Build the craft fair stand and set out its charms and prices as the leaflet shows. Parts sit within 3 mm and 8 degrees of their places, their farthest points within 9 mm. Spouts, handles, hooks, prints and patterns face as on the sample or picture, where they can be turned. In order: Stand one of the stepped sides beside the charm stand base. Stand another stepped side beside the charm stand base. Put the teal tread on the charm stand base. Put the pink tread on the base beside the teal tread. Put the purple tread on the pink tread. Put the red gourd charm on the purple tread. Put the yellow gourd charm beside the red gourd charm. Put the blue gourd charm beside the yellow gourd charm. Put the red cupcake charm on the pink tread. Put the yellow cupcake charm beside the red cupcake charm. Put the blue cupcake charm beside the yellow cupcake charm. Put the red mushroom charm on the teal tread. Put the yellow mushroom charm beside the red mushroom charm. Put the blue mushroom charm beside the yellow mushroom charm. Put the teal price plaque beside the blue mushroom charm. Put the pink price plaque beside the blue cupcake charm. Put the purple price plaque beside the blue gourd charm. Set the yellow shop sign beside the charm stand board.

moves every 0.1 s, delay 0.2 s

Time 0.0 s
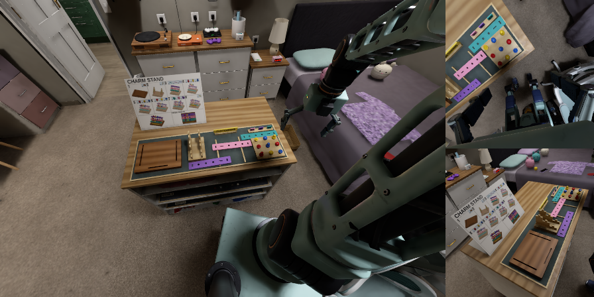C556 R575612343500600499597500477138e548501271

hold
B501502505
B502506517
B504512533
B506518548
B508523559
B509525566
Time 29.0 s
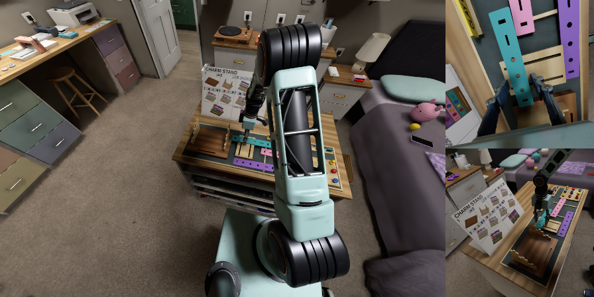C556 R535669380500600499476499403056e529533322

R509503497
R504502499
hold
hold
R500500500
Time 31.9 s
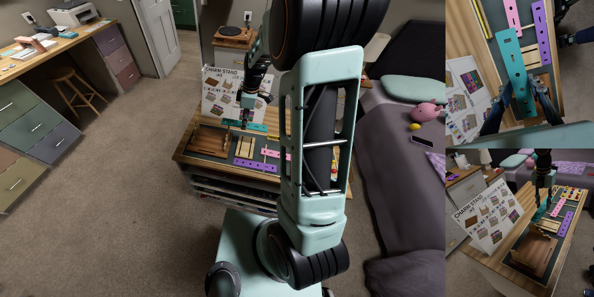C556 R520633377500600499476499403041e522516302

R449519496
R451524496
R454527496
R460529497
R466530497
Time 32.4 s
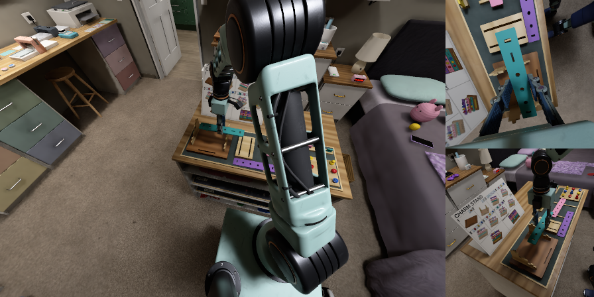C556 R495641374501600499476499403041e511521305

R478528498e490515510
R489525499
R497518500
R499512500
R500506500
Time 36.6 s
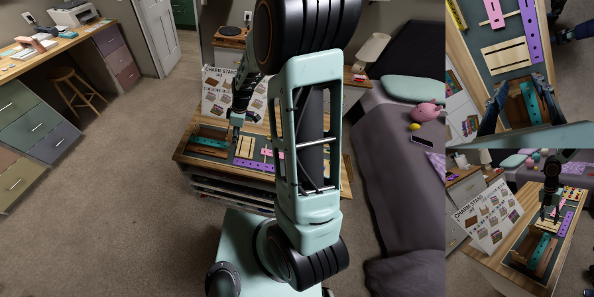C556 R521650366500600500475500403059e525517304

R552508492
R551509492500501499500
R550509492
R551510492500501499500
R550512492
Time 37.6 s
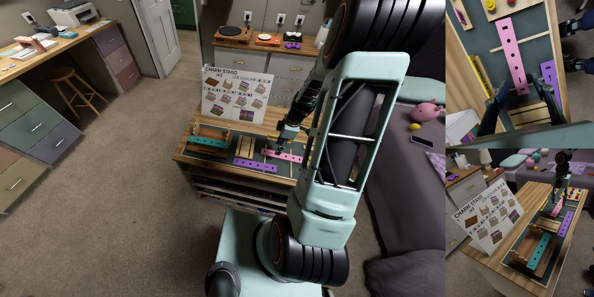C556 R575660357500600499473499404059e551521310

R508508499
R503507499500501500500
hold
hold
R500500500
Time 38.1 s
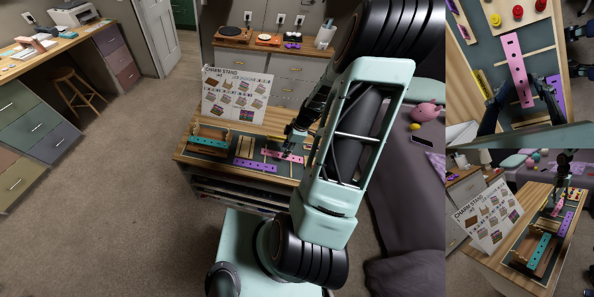C556 R581665356500600499472499404059e555524312

hold
R500501500
R499504500
R499508500
R500513500
R501517500
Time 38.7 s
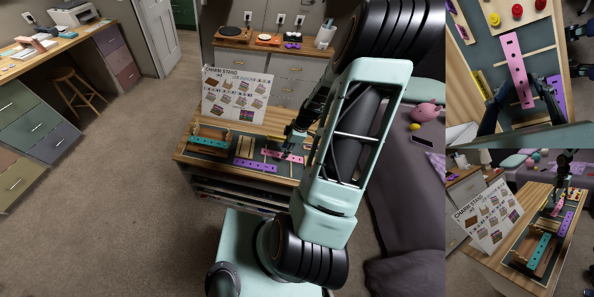C556 R581666356500600499472499404059e555525313

R500517500
R499514500
R500510500
R500507500
hold
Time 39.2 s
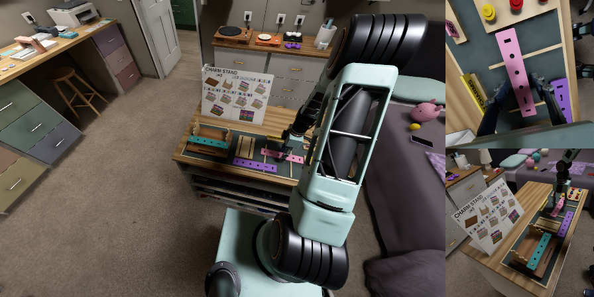C556 R581674356500600499472499404059e557529316

hold
R500500500500500500460
R500500500500500500460
R500500500500500500460
R500500500500500500460
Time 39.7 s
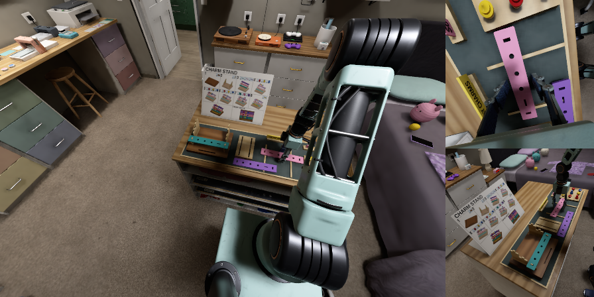C556 R581676356500600499472499404053e557530317

R500500500500500500490
R500500500500500500490
R500500500500500500490
hold
hold
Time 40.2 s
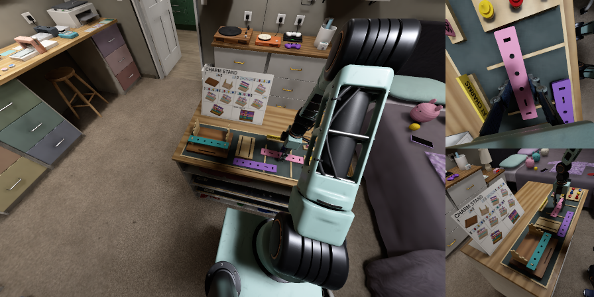C556 R581676356500600499472499404041e557530317

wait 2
R500494500
R500487500500499500500
R497476501500497500500
R493466502500494500500
R485459504500486500500
R476459506499477500500
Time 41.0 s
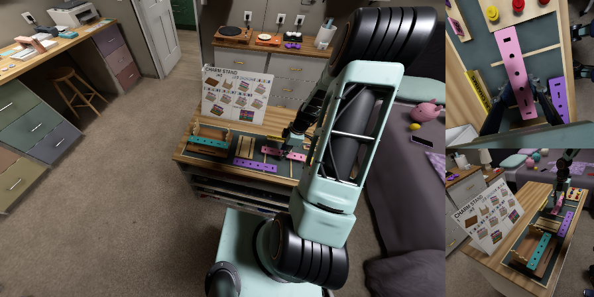C556 R580668357500600499475499403041e556527314

R469462509499468500500
R466468510499463500500
R463473510500461500500
R461477510500460500500
R460480511500459501500
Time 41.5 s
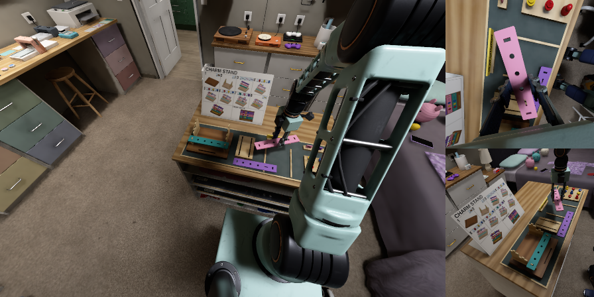C556 R563646361501600499536499407041e547514301

R459481512500459501500
R459485511500460500500
R458486512500460500500
R458488512499460500500
R457490512499460501500
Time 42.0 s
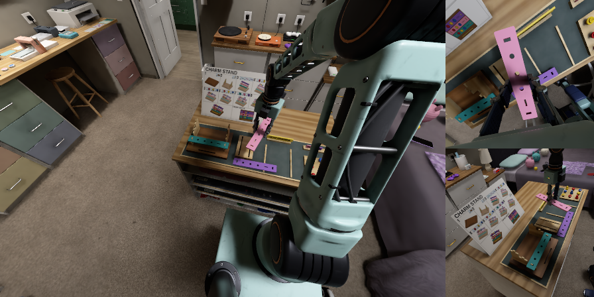C556 R543637367501600500588499453041e544512298

R456493512500460501500
R456495512501460501500
R455497512500460500500e497510514
R455500512500460500500
R456503513500460501500
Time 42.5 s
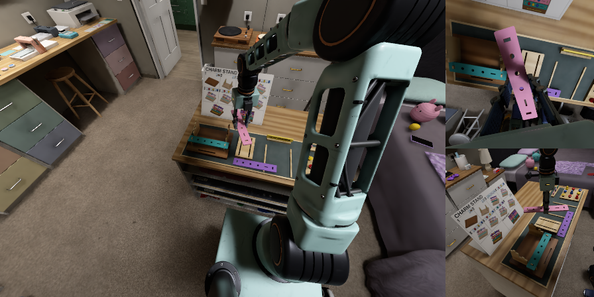C556 R519633374500600499596500529041e540514303

R455506513500460501500
R456512512500462500500
R456518512501463501500
R461525511501471501500
R468531509501479501500
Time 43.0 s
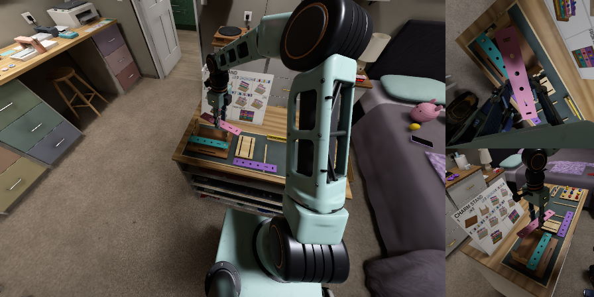C556 R492638381501600499544501590041e534527317

R480532505501488501500
R491527502500495500500
R497519501
R499513501
R501506500
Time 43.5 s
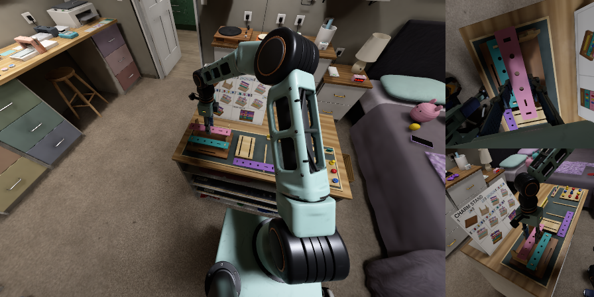C556 R482652384501600499523501597041e529537325

hold
hold
R500500500
hold
R500502500501500501500
R501504500
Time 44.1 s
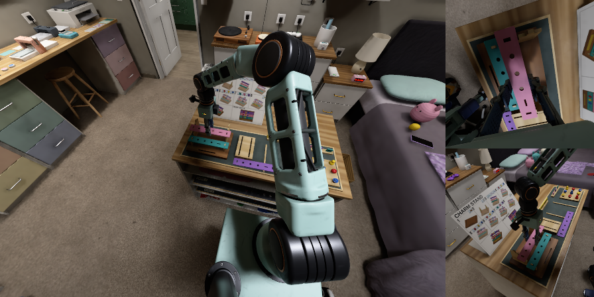C556 R482654384501600499524501597041e528539326

R501504500
R501505500
R500506500
R500508500
R500509500
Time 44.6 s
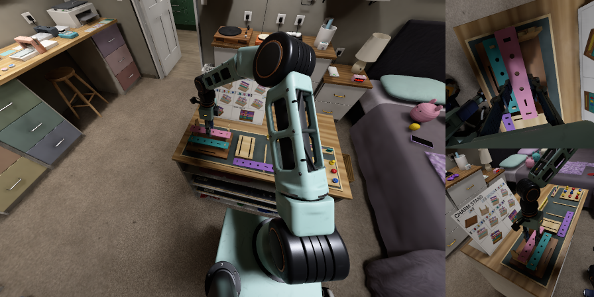C556 R482657384500600500524500597041e529539326

R500509500
R500511500
R500513500
R500513500
hold
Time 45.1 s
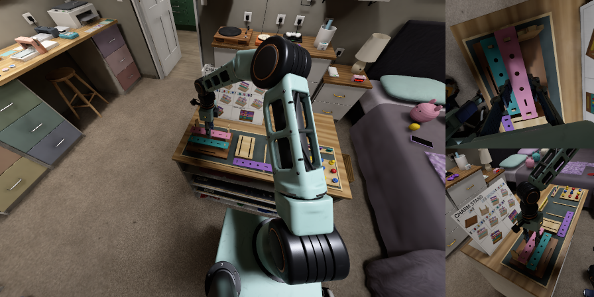C556 R482659385500600500524500597041e528541328

hold
R501506499
R501501499500500500515
R500500499
hold
hold
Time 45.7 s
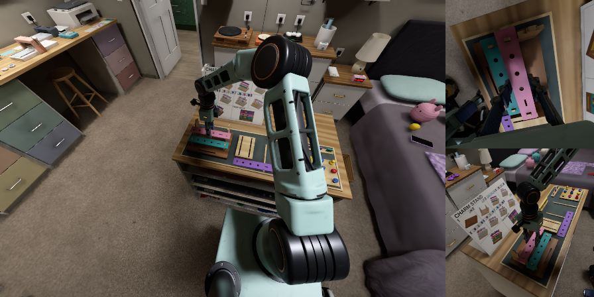C556 R482659384500600500524500597044e528541327

hold
hold
R500494500
R501487500
R506481496
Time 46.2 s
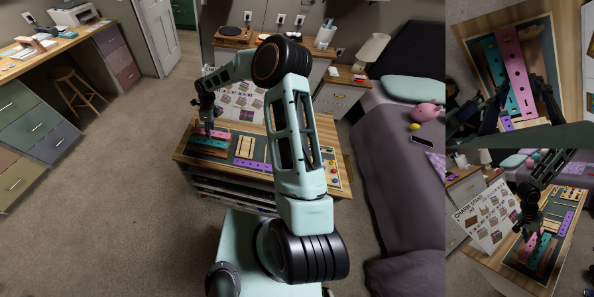C556 R482658384500600500524500597056e528540326

R513479491500500500503
R525483483
R535491475499500499500
R542498471
R543503470499500499500
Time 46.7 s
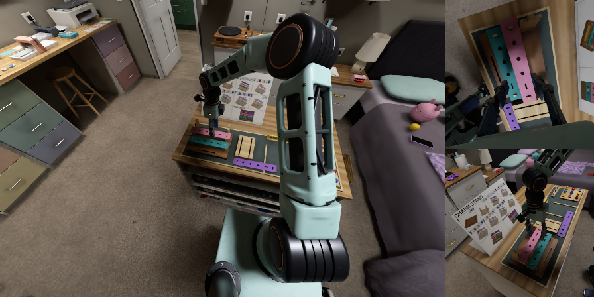C556 R493649377501600500524500597059e535529319

R544506469499500498500
R544509469
R543511470499500498500
R544512469
R543513470499500499500
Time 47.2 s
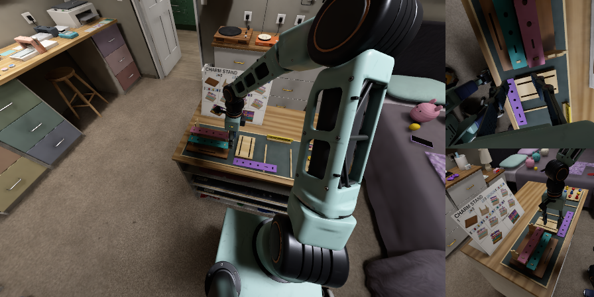C556 R514652362502600500524500597059e544520310

R541515472499500498500e517496491
R536515475e514499494
R529513480
R520511486
R514510491
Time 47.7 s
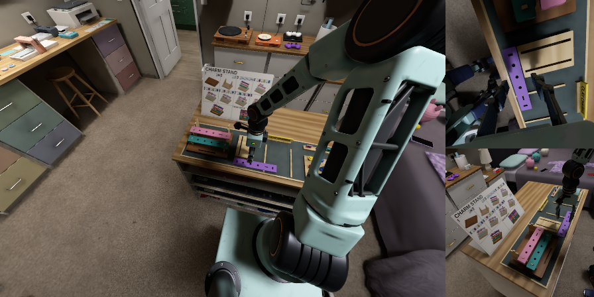C556 R537660345504600499524500597059e554516303

R508510495
R503508498
R500505499
hold
hold
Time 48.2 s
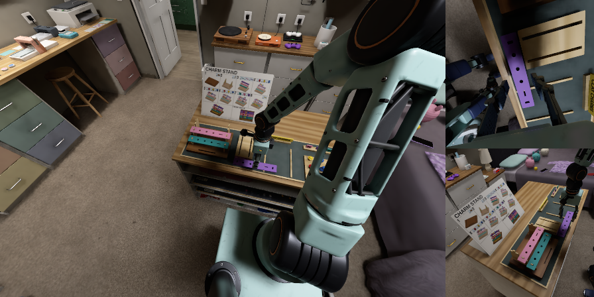C556 R541665342505600498524500597059e555517304

hold
R501504501
R501509501
R501514500499500500500
R502516500
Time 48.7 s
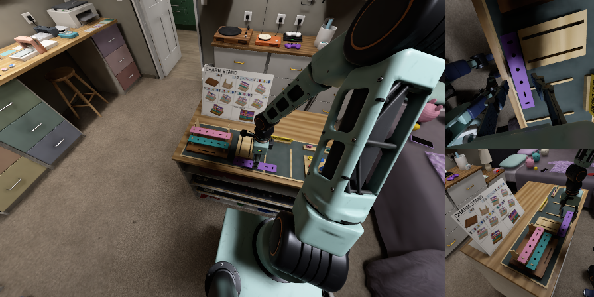C556 R541667342505600498524501597059e554519306

R501516500
R500514500
R500510500
R501507500
hold
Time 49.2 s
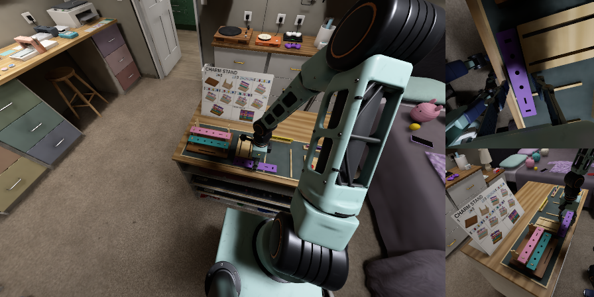C556 R542675342505600497524502597059e553524312

hold
hold
R500500500500500500460
R500500500500500500460
R500500500500500500460
R500500500500500500460
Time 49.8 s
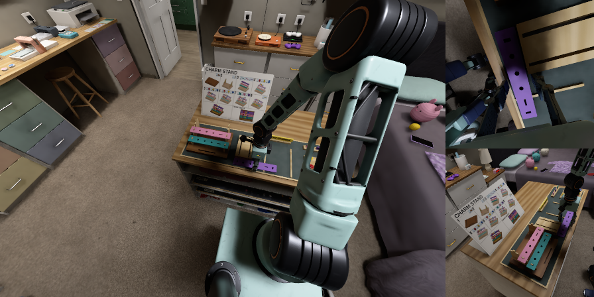C556 R542675342505600498524501597057e553524313

R500500500500500500490
R500500500500500500490
R500500500500500500490
hold
hold
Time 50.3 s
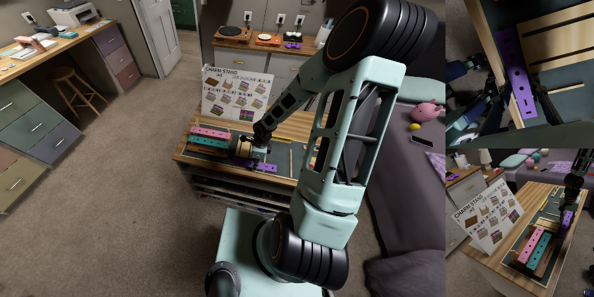C556 R542675342505600497524501597041e553524313

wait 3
R500495499
R500487500
R499476501
R496467503
R488463510
R479463519500500501500
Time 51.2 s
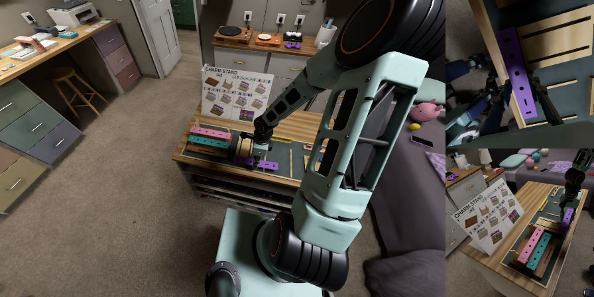C556 R541668343505600498524501597041e554521308

R472468526
R468473530500500501500
R465478532
R463482533501500502500
R463486533
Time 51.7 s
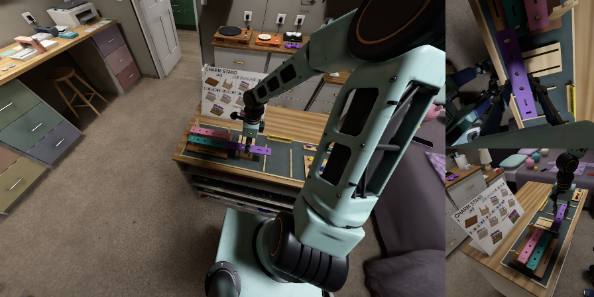C556 R526648357504600498524501597041e551516303

R463487534
R462489535501500501500
R462492535501500502500
R462495535
R462497535
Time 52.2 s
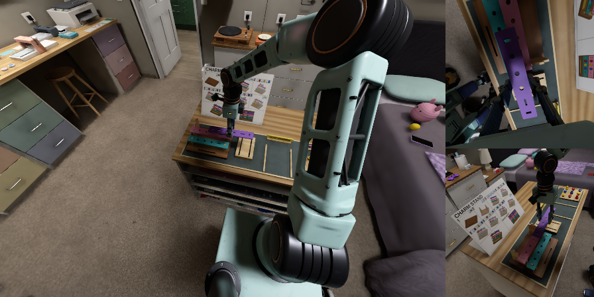C556 R507642374502600498524501597041e544522312

R464500533502500501500
R467502530
R474507524501500501500
R483511517
R491511509
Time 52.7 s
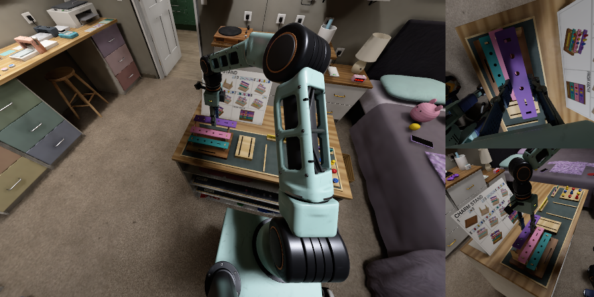C556 R488642392501600499524501597041e533536324

R497509503
hold
hold
R500500500
hold
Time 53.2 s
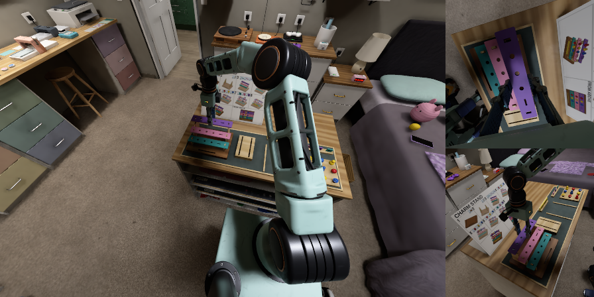C556 R484647395500600499524501597041e529542328

hold
R501502500
R501504500
R500505500
R500505500
R500506500
R501507500
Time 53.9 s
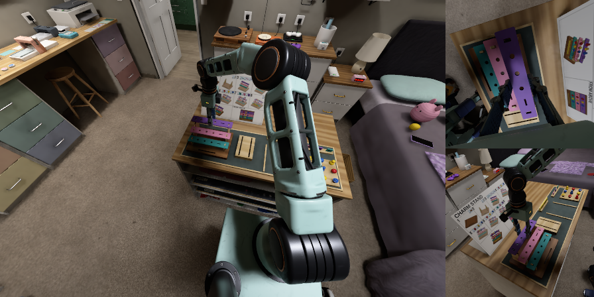C556 R485648395500600499524501597041e529543328

R501509500
R501511500
R501511499
R500513500
R500512500
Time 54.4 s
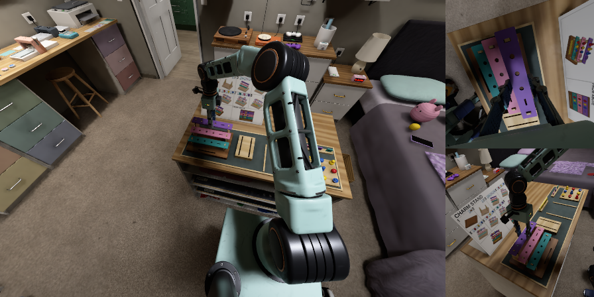C556 R485651396500600499524501597041e528544329

hold
hold
R501506500
R501501499500500500515
hold
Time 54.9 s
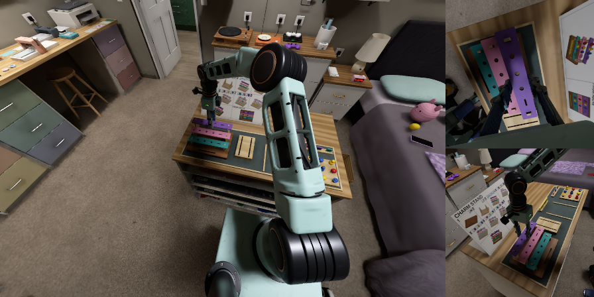C556 R485651396500600499524501597041e528545329

R500499500
hold
hold
R500500500
hold
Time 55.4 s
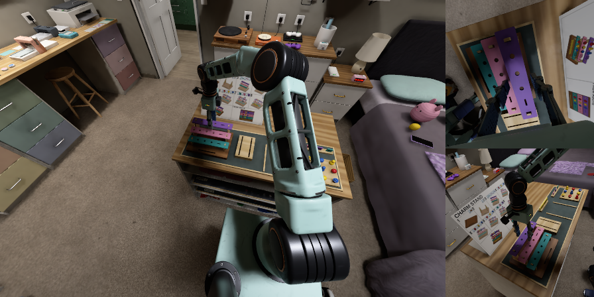C556 R485651395500600499524501597056e528544329

hold
R500494500
R501487499
R506479497
R513475493500502500484
R525475486500505500500
R537480479499508500500e527471480
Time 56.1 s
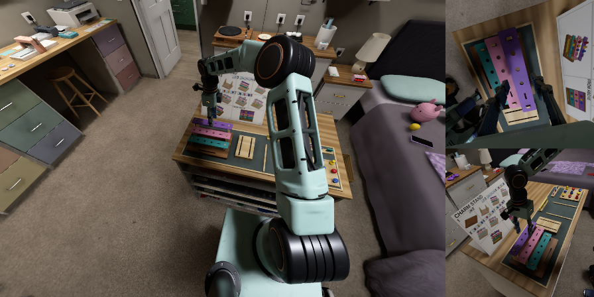C556 R488643394500600500525500597056e531538325

R543486477499511500500
R545491476500514500500
R544494475499516500500
R544497476499518500500
R543499477499518500500
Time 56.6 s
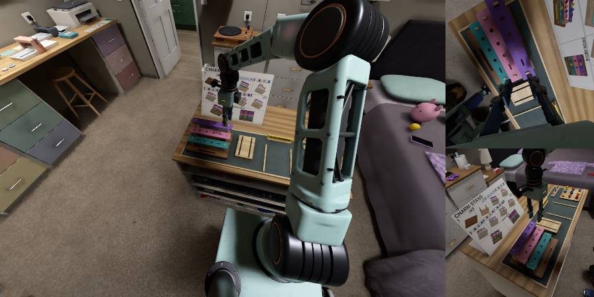C556 R508636382500600500543500590040e542525315

R543500476499518500500
R543501476499518500500
R543502477499517499500
R543503477499517499500
R543504476500518500500
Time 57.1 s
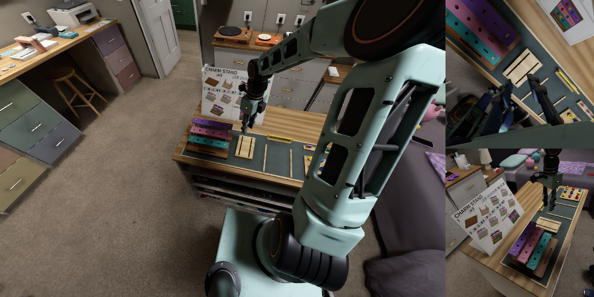C556 R532636369499600500571501570040e550515301

R543505476500518500500
R543506476499518500500
R543507477499518500500
R544508477500518499500
R543509476500517499500
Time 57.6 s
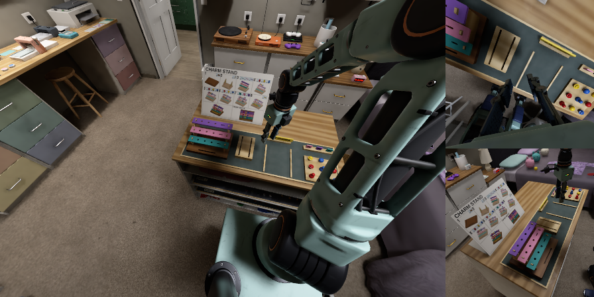C556 R555638356499600500591501542040e555509291

R543509476499517500500
R543510477499518500500
R542512477500518499500
R542514477500517499500
R543515476500517500500
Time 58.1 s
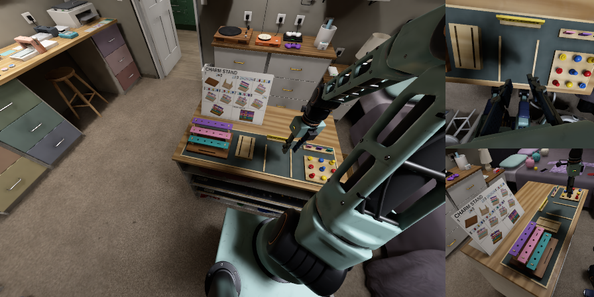C556 R581644341499600500600501506040e563509286

R543517476500515500500
R543521476499513499500
R539525479499509499500
R534529482500506499500
R523531487
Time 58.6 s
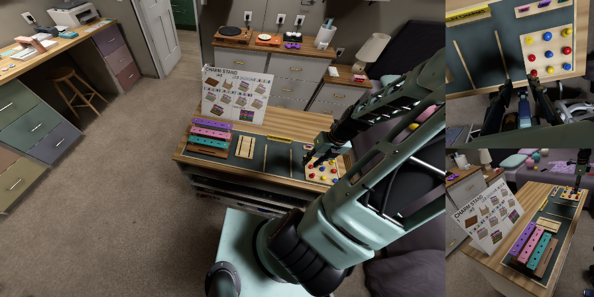C556 R604655329499600499598501479040e575514286

R511531494500501499500
R504526498
R501519500
R499512501
R499509501
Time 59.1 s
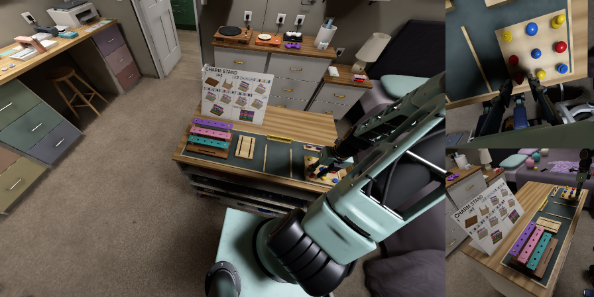C556 R611670325499600499597500476040e584523292

R500505500
hold
hold
hold
R500500500500500500460
hold
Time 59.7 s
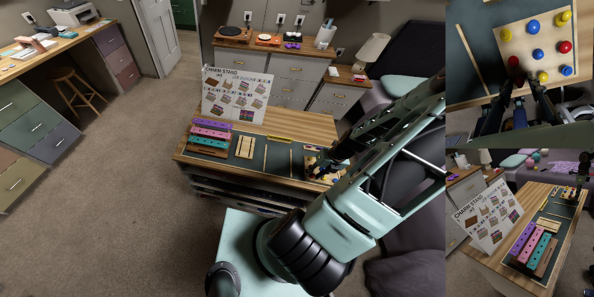C556 R611672325500600499597500476040e585524293

hold
hold
hold
hold
R500499500
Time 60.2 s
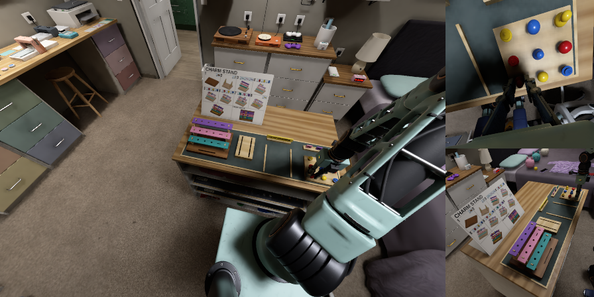C556 R611672325500600499597500476023e585524293

R500494500
R499486500
R494475502e490485486
R488466506e483479483
R477463511e474478488
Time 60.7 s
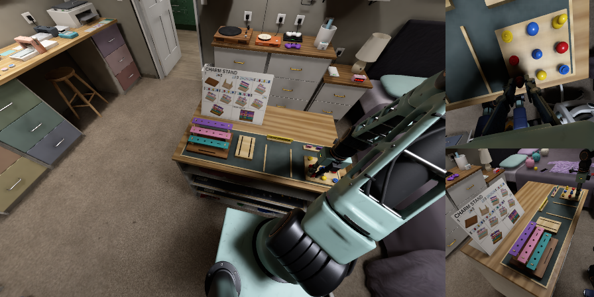C556 R610668325500600499597500476023e584522292

R466465518500500501500e469480492
R460470521
R457476522
R455480523
R455483524
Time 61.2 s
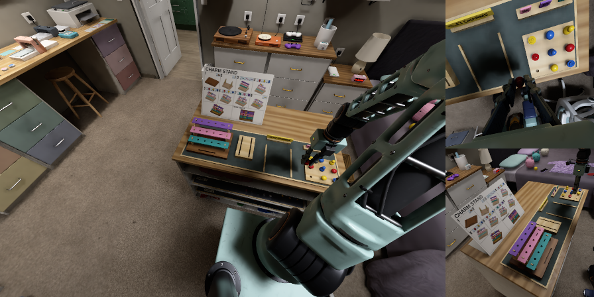C556 R594649334500600500597500476023e569511286

R453485525
R453486525
R452488525
R452490524
R453491525
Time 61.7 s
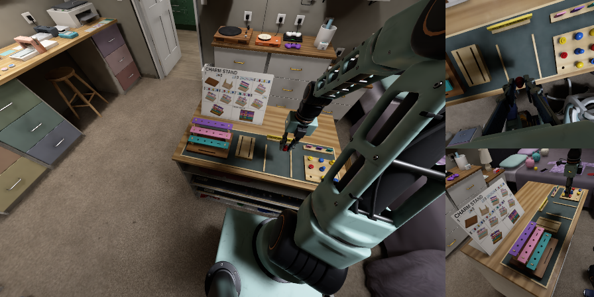C556 R569640347500600499597500476023e556508287

R453492525
R452494525
R452495524
R452495525
R451496525
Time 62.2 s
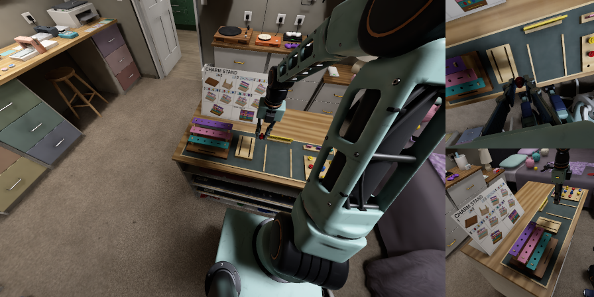C556 R540636362500600499597499476023e545510295

R452497525
R452497525
R451498526
R451500526
R452501525
